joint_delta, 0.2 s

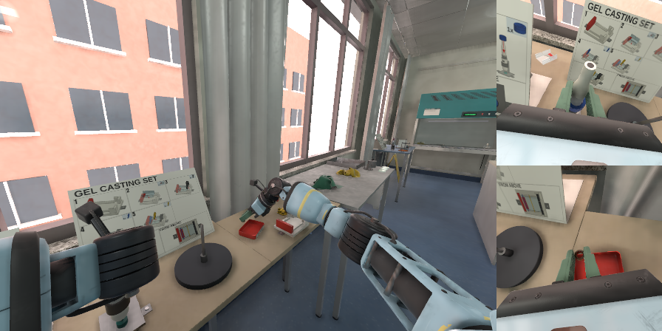R joints 103 56 -60 52 -81 61 -40, 705 -510 942, 62 32 -71, 46 -89 0, 18. L joints 136 -1 -101 86 -136 86 98, 635 -61 1059, 88 10 -46, 11 -99 0, 24. Torso joints 377. Base. Camera 194 -63 1331, 72 -66 -24, -68 -74 0

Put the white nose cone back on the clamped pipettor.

R500500500500500500500482 L492499494502492499507476 B500500500
